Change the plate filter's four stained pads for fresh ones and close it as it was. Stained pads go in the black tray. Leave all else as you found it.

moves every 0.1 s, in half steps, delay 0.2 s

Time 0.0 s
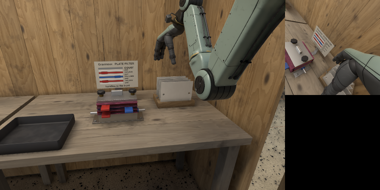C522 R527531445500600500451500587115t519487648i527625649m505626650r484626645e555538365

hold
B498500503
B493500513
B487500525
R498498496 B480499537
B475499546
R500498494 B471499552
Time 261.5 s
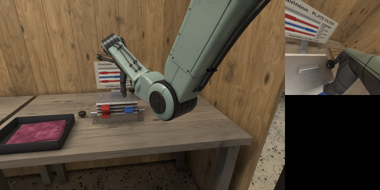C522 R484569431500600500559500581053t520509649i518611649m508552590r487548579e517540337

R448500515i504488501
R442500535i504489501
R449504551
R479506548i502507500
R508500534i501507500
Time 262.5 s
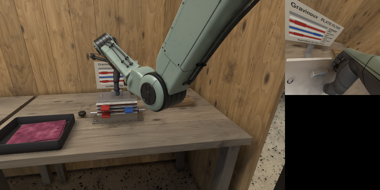C522 R477569438499600500557500582050t520509649i525604651m508552589r487548580e514537343

R521500450i495487501
R490498460i496484501
R468502482i498485500
R454504503i500488500
R448502521i501491500
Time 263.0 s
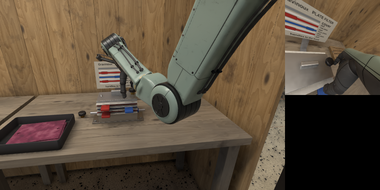C522 R483569429500600500559500581051t520509649i517606650m508552589r487548580e517540337

R450502539i500501500
R465502546i500507500
R490502540i500511501
R512500526i500510500
R530498510i500508500
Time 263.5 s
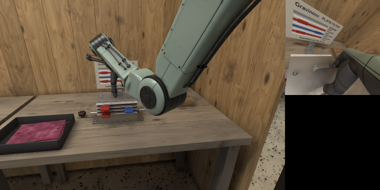C522 R472569435500600500559500581045t520509649i519595649m508552589r487548580e510535344

R540500496
R548502481i497507500
R548502465
R535500452
R511500454i497487501
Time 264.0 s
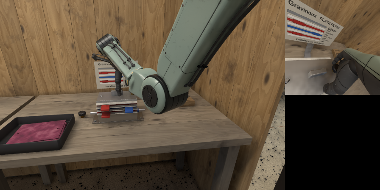C522 R480569437500600500557500582055t520509649i522615649m508552589r487548580e516538341

R484500468i499486501
R466502488i500487500
R454502507i502489500
R444500511i502490500
R440502497
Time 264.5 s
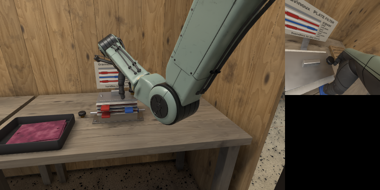C522 R482569428501600500561500580049t520509649i517603649m508552589r487548580e515539338

R454504491i501504501
R466500508i501506501
R478496532i501506500
R489496548
R503500554i500502500
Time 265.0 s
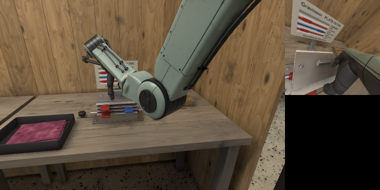C522 R469570430500600500559500581047t520509649i520600650m508552589r487548580e509536342

R519502552
R534500540
R548498525
R554496509
R554498489
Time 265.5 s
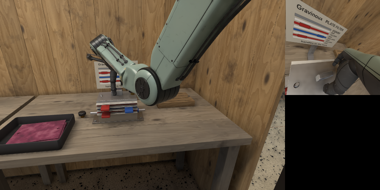C522 R474570443500600499559500581049t520509649i520603650m508552589r487548580e510533348

R542500478
R522500484
hold
hold
hold
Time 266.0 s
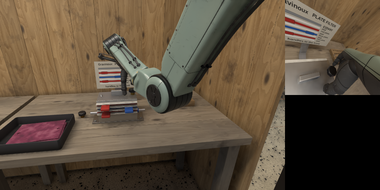C522 R484569440500600500559500581049t520509649i520603650m508552589r487548580e515537344

hold
R496502488
R494502474500496500500
R506502460500474500500
R521502448500454500500
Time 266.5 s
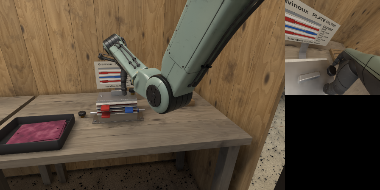C522 R484570439500600500558500581049t520509649i520604650m508552589r487548580e516538342

R525502452500444500500i500492500
R518500464498442500500i501488501
R502500476498442500500i502487501
R486502486500440500500i503489501
R474502494500438502500
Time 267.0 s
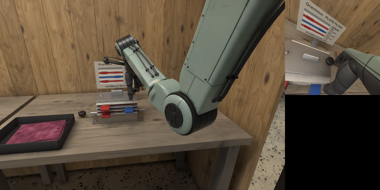C522 R489570428501600500518500598051t520509649i517606649m508552589r487548580e528544328

R472504504500438502500i503503500
R484504510500440500500i502507500
R496502516500442500500i501509500
R512500522498442502500i499506500
R522498530498442502500
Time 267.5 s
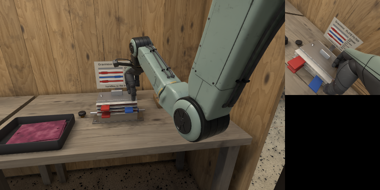C522 R485570428501600500463500593047t520509649i521598650m508552589r487548580e532545329

R532500540500442502500
R539500550500442502500i499502500
R547500557500444500500
R551500557500446500500
R550500545500448500500i497489501
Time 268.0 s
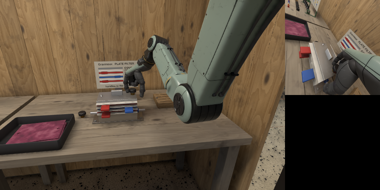C522 R491570437500600500418500558053t520510649i523611650m508552589r487548580e534539346

R540500528500446500500i498486501
R526498510500444500500i499485501
R514498496500442498500i501487501
R508502482498440498500
R506504474498444500500i501499500
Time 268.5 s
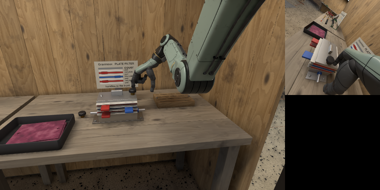C522 R501570447500600501400500510048t520509649i518601650m508552589r487548580e537528366

R518502482498464500500i501505500
R532502488i501508500
R518500474i501507500
R490500456i500506500
R464500458
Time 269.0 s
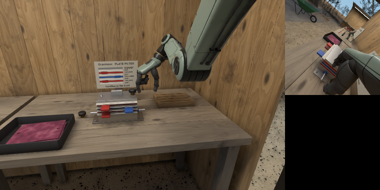C522 R506570443500600500403500477047t520509649i520598650m508552589r487548580e538526369

R446500471
R438500493
R440502515t500503500i500499500
R450500537t500506500i500495500
R459498548t500509500i500492500
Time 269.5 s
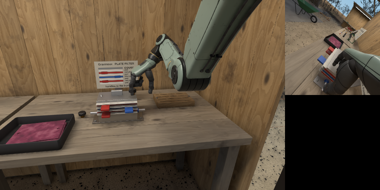C522 R494570436500600500403500477049t520509649i520603650m508552589r487548580e532528365

R478498532t500505500i500490500
Rt500504500i500495500
R500500500t500503500i500496500
Rt500499500i500499500
R500500500502502500500t500506499i501492499m500500499r500500499
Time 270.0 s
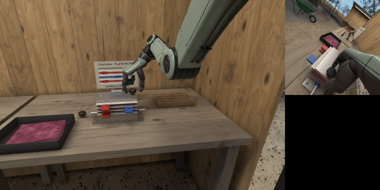C522 R487570443500600499403500477036t520518649i520593650m508552589r487548580e530523371

R498500502502510500500t500502500i500499500m499500500r500500501
R498498500500520500500t500507499i500494499m500500499r500500499
R498498498500530500500t501515498i502484497m500500497r500500497
R496498498500538500500t502529493i504470492m500500496
R496500498500532500500t503532491i505467490m500500496r500500496
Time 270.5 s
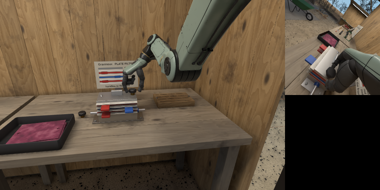C522 R486570443500600500401500488027t520523648i520588650m508552589r487548579e530526367

R498498500500522500500m500500496r500500497
R498500500500512500500t505533490i505468489m500500496r500500497
Rm500500496r500500497
Ri504468489m500500496r500501497
Rm500500496r500501497
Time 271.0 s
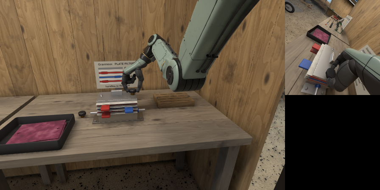C522 R486570443501600500401501510019t519529648i522582649m508552582r487549574e531530363

hold
R500502500m500501498r500501497
hold
hold
Rm500501499r500502499
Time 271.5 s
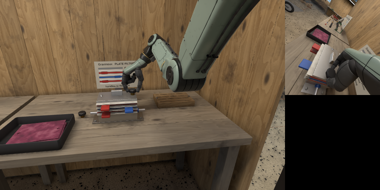C522 R486570443501600500400501510020t519529648i521582649m508553577r487550569e531530363

hold
hold
R500502500500520502500
R500502500500538500500
R500502500502544500500
R500502500502546500500
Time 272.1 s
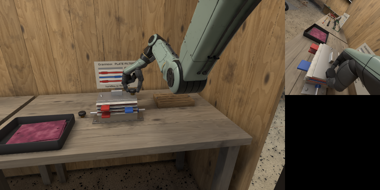C522 R486570443501600499403501524020t519529648i521582649m508554576r487552568e531532359

R500502500500546500500
R498502500500544500500t506533489
R498502500502544500500
R500502500502544502500
R500502500500546500500
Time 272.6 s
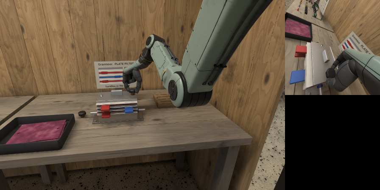C522 R486570443501600500421501562020t519529648i521582649m508554576r487552568e531538348

R498502500500546500500
R498502500502544500500
R498502500502544500500
R498502500500546500500
R500502500500544500500
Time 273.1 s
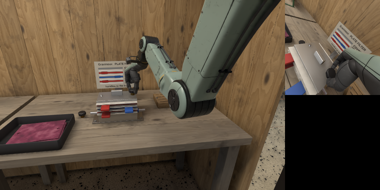C522 R486570443500600500454500589020t518529648i521582649m508554576r487552568e529541341

R500502500500532498500t509533489
R500500500502522498500
R500502502502518500500
R500500500498492500500
R500500500498486500500t511534489i504469489
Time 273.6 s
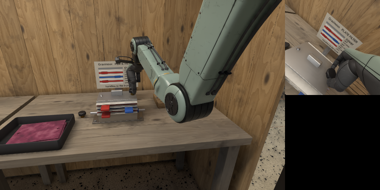C522 R486570443500600500480500598020t516529648i521582649m508554576r487552568e527541339

hold
hold
hold
R498500500500520500500
R500500500500540500500
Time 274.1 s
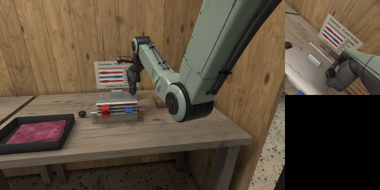C522 R486570443500600499474501596020t518529648i521583649m508554576r487552568e528541340

R500500500500546498500
R498500500500542498500
R500500500502528500500
Rt513534489
hold
